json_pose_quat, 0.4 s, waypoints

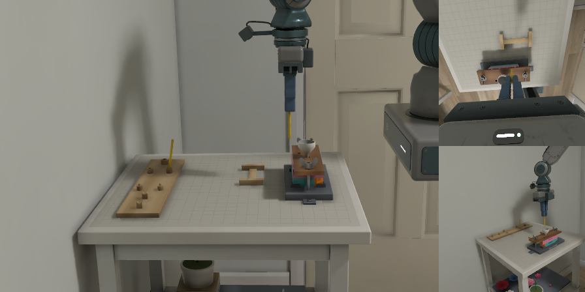R 408 180 979, 1 1 -100, -1 -100 -1, 4. Base. Camera 439 1438 1242, 9 -96 -26, -100 -8 -4
{"arm": {"position": [0.408, 0.180, 0.979], "rotation": [0.003, -1.000, 0.003, -0.005], "gripper": 0.004}, "base": [0.000, 0.000, 0.000]}

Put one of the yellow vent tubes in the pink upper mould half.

{"arm": {"position": [0.392, 0.181, 0.953], "rotation": [0.003, -1.000, 0.004, -0.003], "gripper": 0.006}}
